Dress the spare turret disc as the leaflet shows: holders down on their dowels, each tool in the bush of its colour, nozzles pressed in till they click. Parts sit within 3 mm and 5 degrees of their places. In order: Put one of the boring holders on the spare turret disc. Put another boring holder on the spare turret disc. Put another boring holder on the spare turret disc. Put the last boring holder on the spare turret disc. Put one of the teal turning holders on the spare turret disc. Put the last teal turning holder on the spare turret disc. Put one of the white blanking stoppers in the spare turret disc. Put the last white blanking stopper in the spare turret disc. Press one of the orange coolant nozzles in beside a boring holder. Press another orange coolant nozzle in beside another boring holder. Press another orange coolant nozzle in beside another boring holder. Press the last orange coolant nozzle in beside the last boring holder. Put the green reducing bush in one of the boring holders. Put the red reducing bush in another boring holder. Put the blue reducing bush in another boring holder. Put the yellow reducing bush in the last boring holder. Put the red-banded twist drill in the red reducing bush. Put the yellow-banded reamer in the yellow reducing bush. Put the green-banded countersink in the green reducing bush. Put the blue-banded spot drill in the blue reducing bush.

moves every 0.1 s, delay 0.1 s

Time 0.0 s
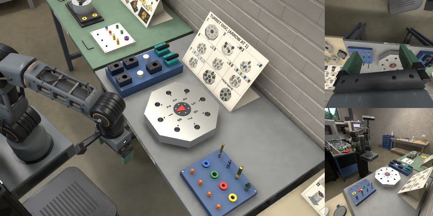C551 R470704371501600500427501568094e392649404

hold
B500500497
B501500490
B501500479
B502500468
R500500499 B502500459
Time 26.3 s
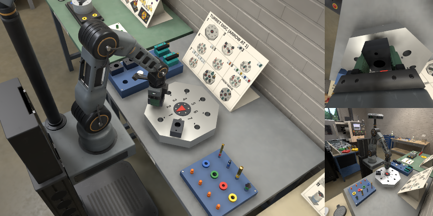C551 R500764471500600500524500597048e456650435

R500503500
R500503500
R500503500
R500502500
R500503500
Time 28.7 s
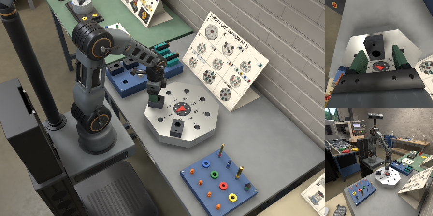C551 R498756476501600501518499598064e452649433

R477502548500484500500
R476503548500484501500
R476503548501484501500
R476503548501484500500
R476504548501484500500
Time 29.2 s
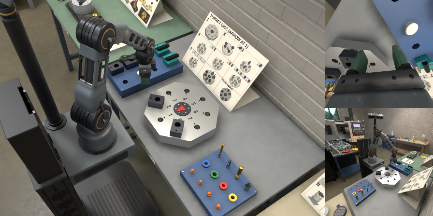C551 R485757501500600500489500599064e453652445

R477504549500484501500
R477504548500484501500
R477504547501485500500
R478505544501486500500
R482508537501488500500
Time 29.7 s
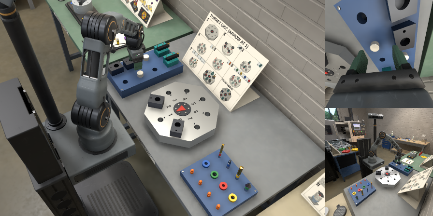C551 R472758527500600500461500592064e452659461

R486511529500490500500
R491511518500494500500
R496510508
R499506502501499501500
hold
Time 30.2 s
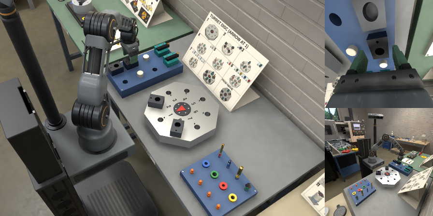C551 R466763540500600500448500586064e451665471

hold
hold
R501500500
hold
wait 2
R500505500
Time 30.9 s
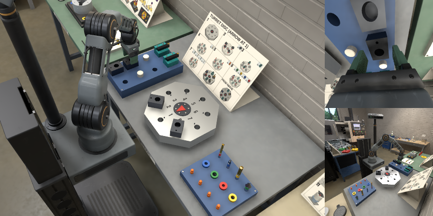C551 R466764540500600501448499585064e451666471

R500511500
R500517500
R500519500500500499460
R500516500500500499460
R500510500500500500460
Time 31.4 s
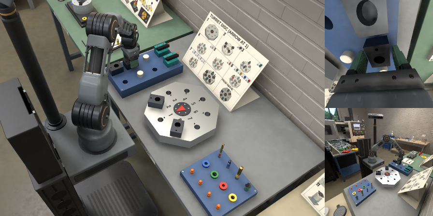C551 R466771540500600501448500585064e452668474

R500505500
R500502500500500500460
R500500500500500500490
R500500500500500500490
R500500500500500500490
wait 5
R500493500
R500485500
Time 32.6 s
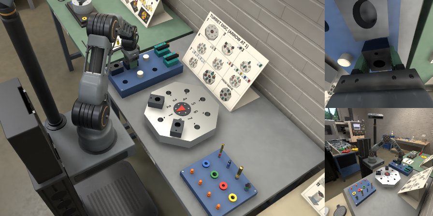C551 R466773540500600501448499585048e452669475

R500476500
R500472500
R501468500
R502468498500502500500
R508471491500508500500
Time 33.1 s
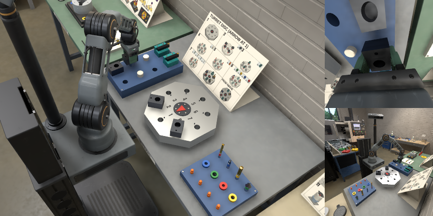C551 R466761540500600501448499585048e451664469

R515476485500514500500
R519482480500517500500
R519488479500518500500
R519493479500519500500
R520495479500519500500
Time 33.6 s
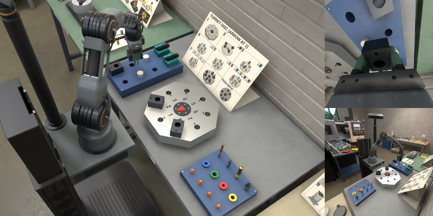C551 R473752532500600501470499595048e452659462

R520495479500519500500
R519496479500519500500
R519496479500519500500
R519496478500518500500
R520495478500518499500
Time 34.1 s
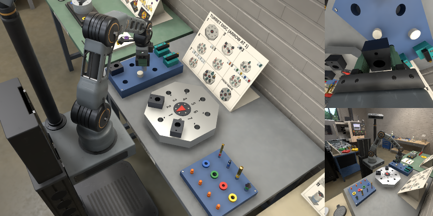C551 R484751521500600501506499600048e455656455

R520496479500519499500
R520496479500519500500
R519496479500519500500
R519496479500519500500
R519496479500519500500
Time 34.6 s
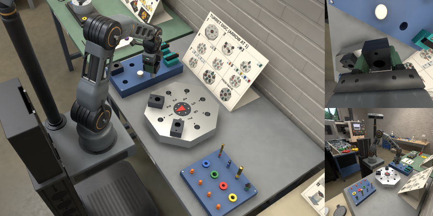C551 R495751510500600501540499592048e457654449

R519496479500518500500
R519496479500518500500
R519497479500519500500
R520497479500519500500
R519500479500518500500
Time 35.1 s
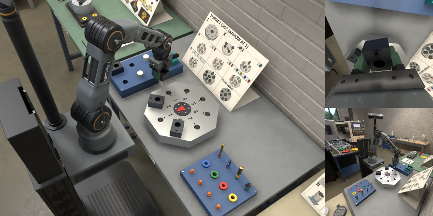C551 R505750498500600501569499572048e459653444

R517503481500517500500
R512505486500512500500
R507505492500506500500
R502503497
hold
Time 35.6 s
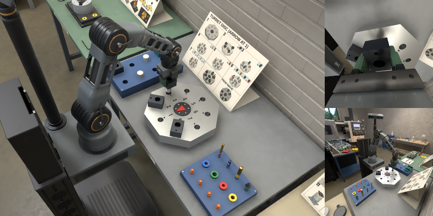C551 R513753490500600501585499552048e463654443

R500497500500500499500
hold
hold
R499497500
R499498500
R500499500
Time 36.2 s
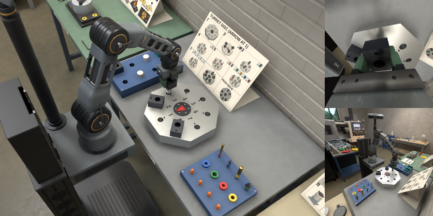C551 R513754490501600501585499552048e463654443

R500501499
R500502499
R499503499
R500503500
R500503500
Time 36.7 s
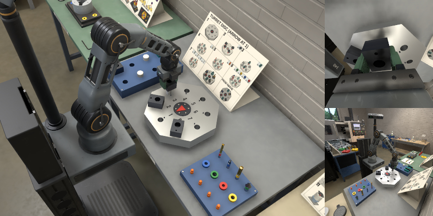C551 R513757490501600501585499552048e464654443

R500502500
R500502500
R500503500
R500503500
R500503500
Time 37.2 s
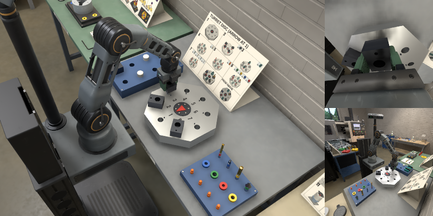C551 R514760490501600501585499552048e465655445

R500502500
R500502500
R500502500
R500503500
R500503500
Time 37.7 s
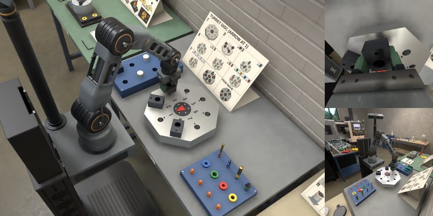C551 R514763490501600501585499552048e466656446

R500503500
R500503500
R500503500
R500502500
R500502500
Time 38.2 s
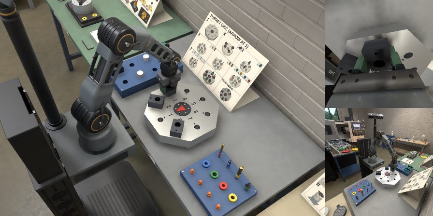C551 R514766490501600501585499552048e468657447

R500503500
R500503500
hold
hold
R500501500500500500516
R500500499
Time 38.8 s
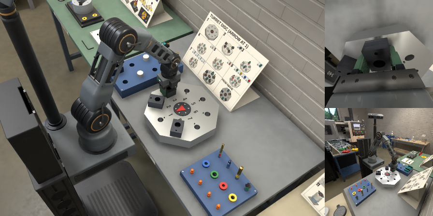C551 R514768490501600501585499552048e469658448

hold
hold
R500499500
hold
hold
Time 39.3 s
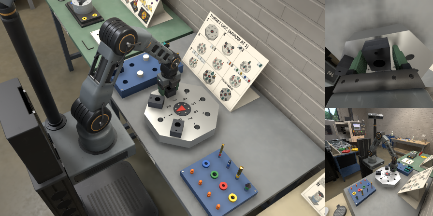C551 R514768490501600501585499552064e469658448

hold
R500493500
R499484500
R496475502500498500500
R492473504500495500500
R484480509500489500500
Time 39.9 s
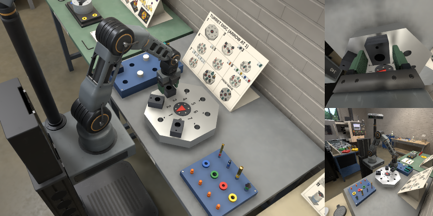C551 R513761490501600501585499553064e466656446

R477490514500484500500
R474497516499482500500
R473500516500481501500
R473501516500481501500
R474501516500482500500
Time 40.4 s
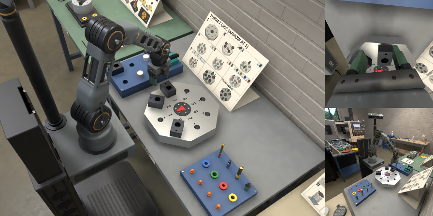C551 R501756497501600501567499574064e459653445

R474502516500482500500
R473502516500482500500
R473502516500482501500
R474501516500481501500
R474501516500481500500
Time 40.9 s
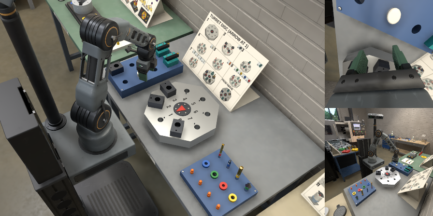C551 R487757506501600500538499593064e454653448

R473501516500482500500
R473501516501482501500
R474502515501482501500
R474502515500482500500
R473502516500482500500
